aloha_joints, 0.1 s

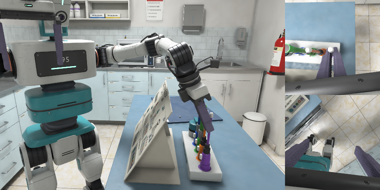R joints 125 33 -76 98 -53 115 -103, 345 -140 405, 0 0 -100, 0 -100 0, 128. L joints 105 21 -108 56 -97 88 -88, 660 284 196, 23 36 -90, 85 -53 0, 6. Torso joints 392. Base. Camera 1002 -264 495, -75 59 -30, 62 79 1
[1.828, 0.370, -1.883, 0.983, -1.696, 1.533, -1.544, 0.05, 2.177, 0.583, -1.330, 1.711, -0.929, 2.014, -1.800, 1.00, 0.392, 0.000, 0.000, 0.000]

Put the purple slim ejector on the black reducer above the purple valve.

[1.825, 0.374, -1.884, 0.993, -1.698, 1.530, -1.537, 0.00, 2.177, 0.583, -1.331, 1.711, -0.929, 2.014, -1.800, 1.00, 0.392, 0.000, 0.000, 0.000]
